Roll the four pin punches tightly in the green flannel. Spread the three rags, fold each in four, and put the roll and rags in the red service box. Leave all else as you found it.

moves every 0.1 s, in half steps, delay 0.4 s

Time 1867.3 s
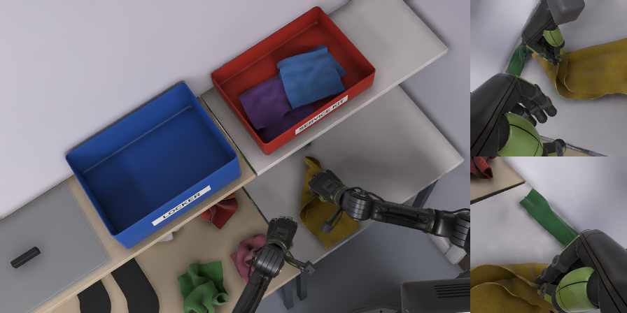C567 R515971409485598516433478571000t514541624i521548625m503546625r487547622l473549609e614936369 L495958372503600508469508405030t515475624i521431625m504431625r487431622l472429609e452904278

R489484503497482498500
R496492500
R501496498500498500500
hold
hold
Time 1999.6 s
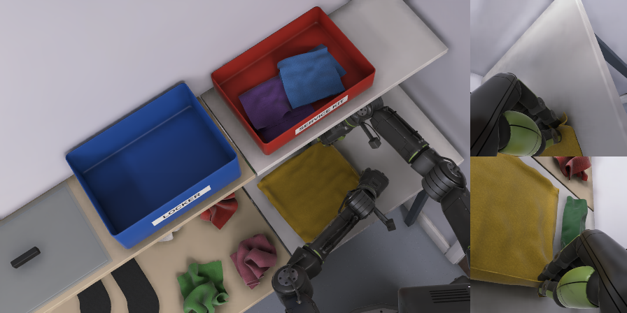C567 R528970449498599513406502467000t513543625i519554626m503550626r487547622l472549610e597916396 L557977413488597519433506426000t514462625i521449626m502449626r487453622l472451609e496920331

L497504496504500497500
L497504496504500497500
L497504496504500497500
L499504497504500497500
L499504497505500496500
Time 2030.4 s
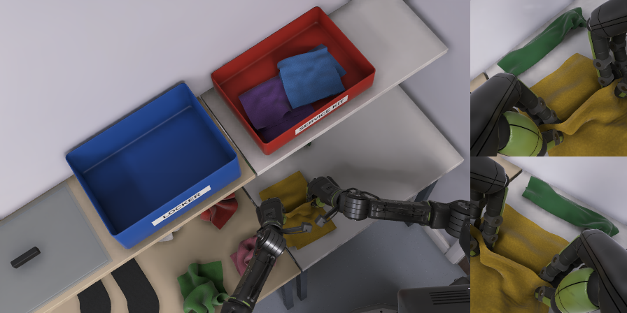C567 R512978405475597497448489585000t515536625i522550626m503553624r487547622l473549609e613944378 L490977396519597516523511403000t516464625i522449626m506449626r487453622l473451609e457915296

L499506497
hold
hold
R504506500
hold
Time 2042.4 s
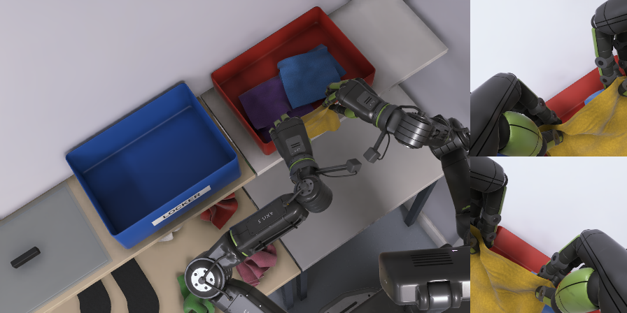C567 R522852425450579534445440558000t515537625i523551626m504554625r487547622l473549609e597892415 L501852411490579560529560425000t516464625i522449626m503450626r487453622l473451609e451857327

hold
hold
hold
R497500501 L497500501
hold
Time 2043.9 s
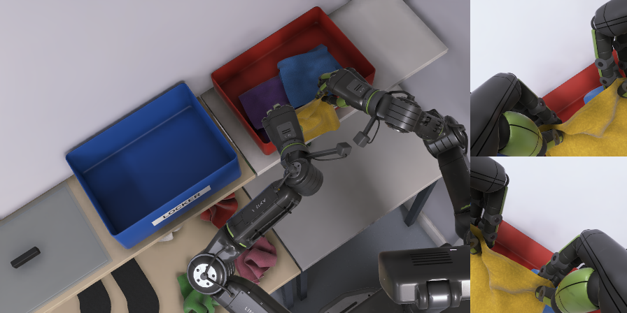C567 R518854431454584528442448562000t515537625i523551626m504554625r487547622l473549609e594889416 L498853418494584554532552421000t516464625i522449626m503450626r487453622l473451609e453857329

R485508523495500497500 L483510522495500497500
R483512522495500497500 L483512522495500497500
R484514521495500497500 L485516523495500497500
R486516522496500495500 L486518522497500496500
R487518520 L485518519497500498500e504504505
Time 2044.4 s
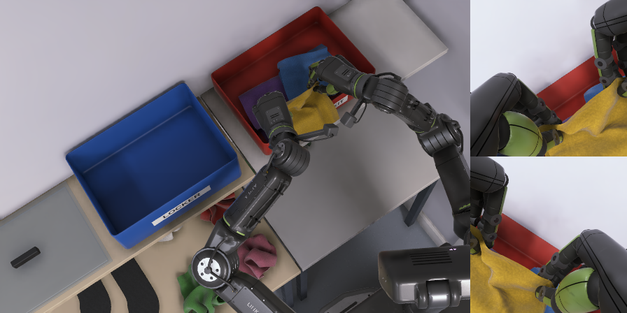C567 R513856440459589520439457567000t515537625i523551626m504554625r487547622l473549609e590886416 L493855427500589545534543416000t516464625i522449626m503450626r487453622l473451609e455857332

R487518520497500498500 L486518517497500498500
R488514516 L489514515497500498500
R491510511498500499500 L491510511
R495506504 L495506504
hold
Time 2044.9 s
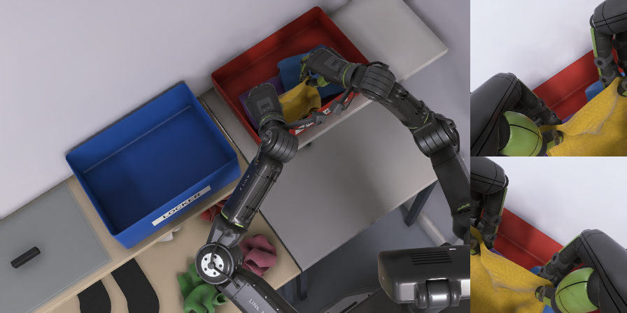C567 R509861447462591516438462569000t515537625i523551626m504554625r487547622l473549609e588886415 L488860434502591541535538414000t516464625i522449626m503450626r487453622l473451609e457859334

hold
hold
hold
R501498498 L498498499
R499500502498502499500 L497500501499500497500
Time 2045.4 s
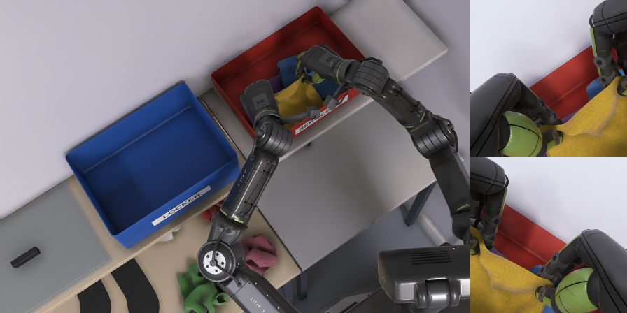C567 R507864450463592514437464569000t515537625i523551626m504554625r487547622l473549609e587887415 L486863437503592539536536414000t516464625i522450626m503450626r487453622l473451609e458860335

R497502505 L498504503
R495504504498500499500 L495506504498500499500
R496504503 L495506504
R496504503498500499500 L495504504498500499500
R495504504498500499500 L495504504
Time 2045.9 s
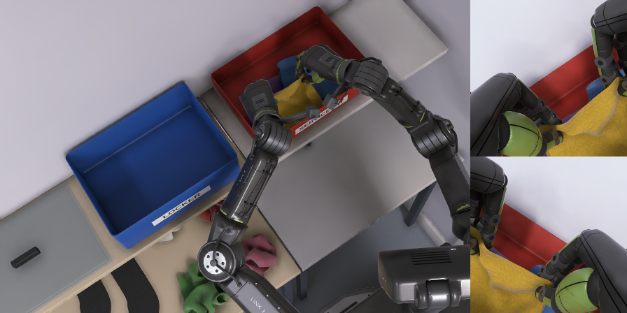C567 R506865450464592514438465570000t515537625i523551626m504554625r487547622l473549609e587887415 L486864437504592539536535414000t516464625i522449626m503450626r487453622l473451609e458860335

R495502504498500499500 L495504504498500499500
R495504504 L495504504498500499500
R495504504498500499500 L495504504498500499500
R497504505 L495504504498500499500
R497504505498500499500 L496504503499500497500
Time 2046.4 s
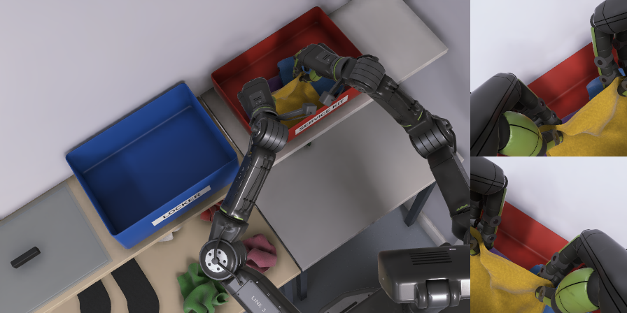C567 R505866452464593512437467571000t515537625i523551626m504554625r487547622l473549609e586886415 L485866440505593538536533413000t516464625i522450626m503450626r487453622l473451609e459861336

R495504504 L496506503499500497500
R496502503498500499500 L495506504497500498500
R496504503 L495506504
R496504503497500498500 L496504503498498499500
R495504504 L496506503498500499500
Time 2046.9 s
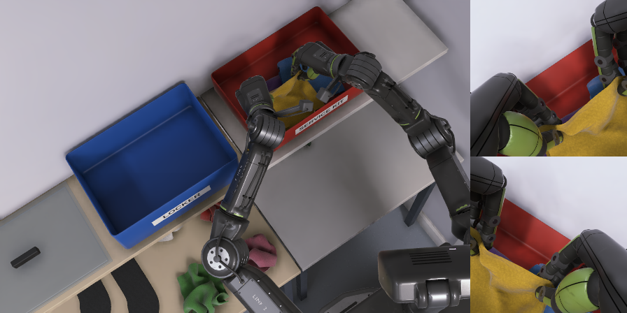C567 R504868454465593510437469571000t515537625i523551626m504554625r487547622l473549609e585886415 L484868441506593536537531412000t516464625i522450626m503450626r487453622l473451609e460862338

R495504504498500499500 L495506504497500498500
R496504503497500496500 L496506503497500498500
R496504503 L496506503497500498500
R496504503498500499500 L496508503
R498506503497500498500 L496508503498500499500
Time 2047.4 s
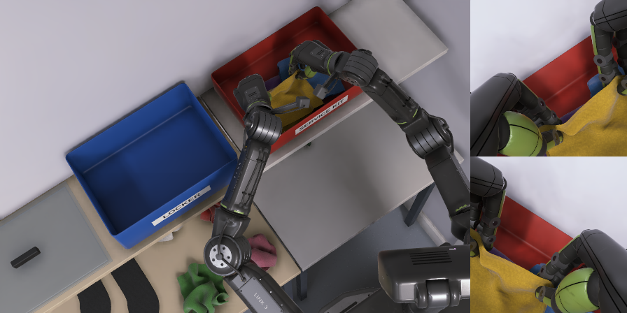C567 R503870456467594508437472572000t515537625i523551626m504554625r487547622l473549609e584886414 L482870443508594533537528412000t516464625i522450626m503450626r487453622l473451609e461862339

R498504503497500498500 L496506503497500498500
R496504503497500498500 L496506503497500496500
R497502501
L499500497
hold
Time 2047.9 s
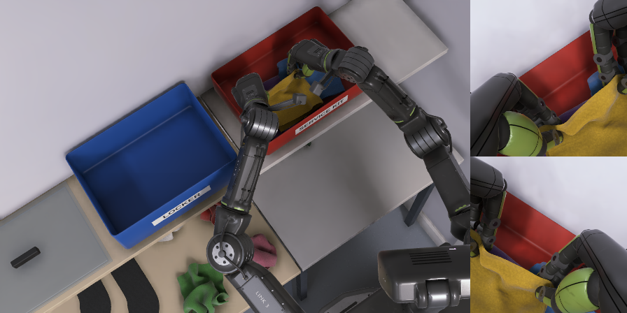C567 R502872458469595505436475573000t515537625i523551626m504554625r487547622l473549609e583885414 L481873445509595530538525411000t516464625i522450626m503450626r487453622l473451609e463863340

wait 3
R499498497498500499500 L499498497498500499500
R499498497497500498500 L499500497497500498500
R499498497495500497500 L499500497493500496500
R498498499493500496500 L499500497491500495500
R498500499491500495500 L499500497491500495500
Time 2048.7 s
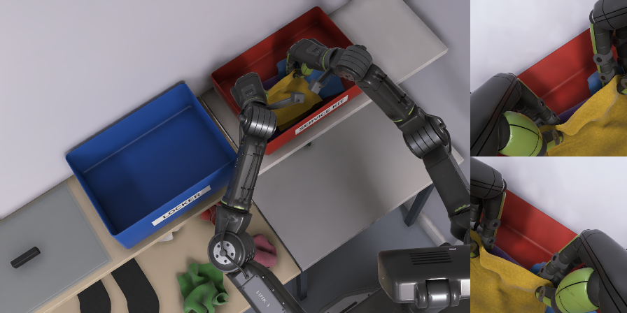C567 R501873458470595504436477573000t515537625i523551626m504554625r487547622l473549609e582884414 L481873446510595530538524411000t516464625i522450626m503450626r487453622l473451609e464863341

R501500498492500493500 L499500497493500496500
R500500500494500494500 L498502499493500496500
R498498499493500496500 L498502499491500495500
R499500497491500495500 L499502497491500495500
R499500497491498495500 L499502497491500495500
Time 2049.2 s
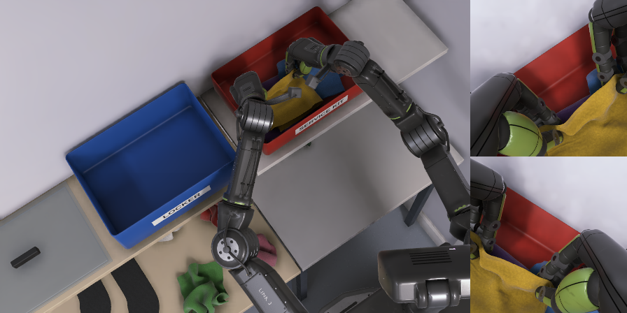C567 R501873459473596498435483574000t515537625i523551626m504554625r487547622l473549609e580881414 L481874446514596524539517409000t516464625i522450626m503450626r487453622l473451609e466861343

R498500499493500496500 L499502497492500498500
R498498499495500497500 L499502497494500499500
R499498497
hold
hold
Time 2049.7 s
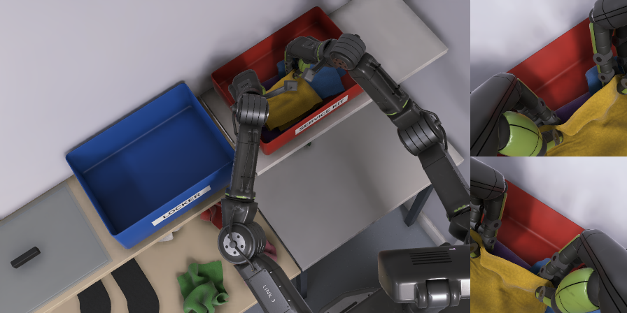C567 R501874459477597491434492575000t515537625i523551626m504554625r487547622l473549609e578877414 L480875446518597516539508408000t516464625i522450626m503450626r487453622l473451609e470859345

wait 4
R498498495
hold
hold
hold
R499496497t502515495i497490496m501497499r500501500l499501500 L497502496t503469486i497517492m501508495r500499500l500499500
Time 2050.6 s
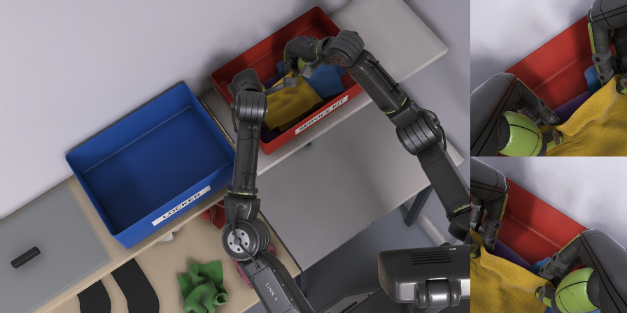C567 R501874459479597488434495575000t515537625i523551626m504554625r487547622l473549609e577876413 L481875446519597513539505408000t516464625i522450626m503450626r487453622l473451609e472858346

R498496499t501505497i498500499m500504499r500509501l498508501 L497502498t501483493i499503498m501499498r499491501l498492501
R497498501t501494499i499514501m500511500r499516501l499515501 L496502500t500502498i499489500m501487500r500486501l498484501
R495498504t501489500i500516501m500513500r500517500l500519500 L495500502503500499500t499510499i499484500m501484500r500484500l500482500
R495498504502500501500t500486501i500518500m500511501r501511499l501512499 L494500503t499513501i499482500m501485500r501490499
R495496504t500492501i500507499m500505501r501508499l501506499 L494498503502500501500t499511501i499489499m500492500r500491499
R495496504t500497500l501503499 L496496503502500501500t500504501i499497500m500498500l501497499
R495496504502500501500 L498496503503500502500i500502500
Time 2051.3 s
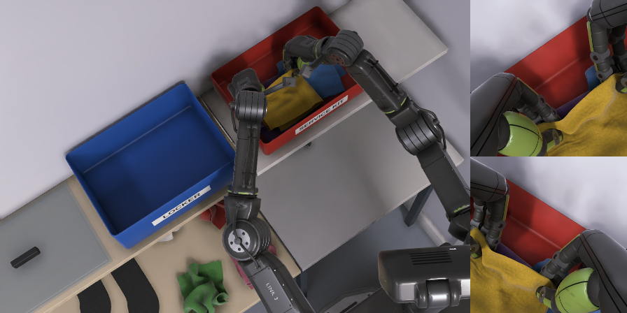C567 R501874459479597488434495575002t514537624i521552626m504556625r487552622l471554610e576875413 L480875447519597513539505408001t516463624i522447626m503447625r487448622l471447610e473858346

R497498505 L496498503
R497498505503500499500 L494500503
R495496504 L495498504503500499500
R494496503502502501500 L496498503
R495498502 L495498502502500501500e511488504
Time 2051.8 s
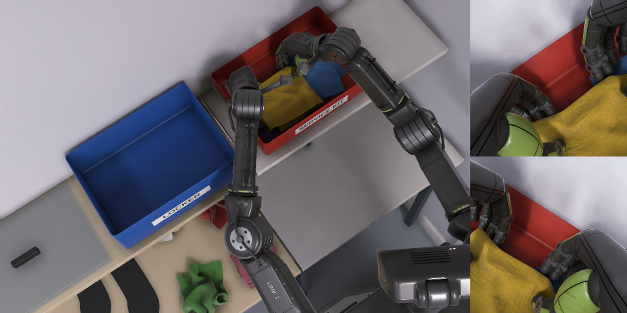C567 R499874462478597489434493575028t515526624i521568625m504568626r488568621l473570609e575874413 L478875449519597515539507408029t515475625i521431626m504432625r487432621l473430609e474858347

R497498501502500501500 L497498501e511486501
L499498497e508492502
R499498497 L500498496
hold
hold
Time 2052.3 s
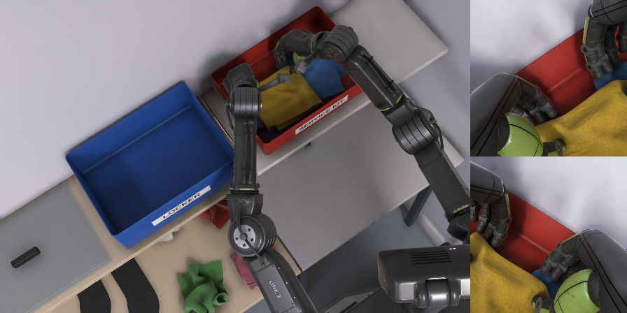C567 R498874464478597491435492575027t515526624i521568625m504568626r488569622l473570609e574872412 L477876451519597516539508408028t515475625i521432626m504432625r487431621l473430609e476856348

hold
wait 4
R502488497503500502500 L502488492503500502500
R503478495505500503500 L502478492505500503500
R507468492509500505500 L503466490509500505500
R508460491509500508500 L505458487510500506500
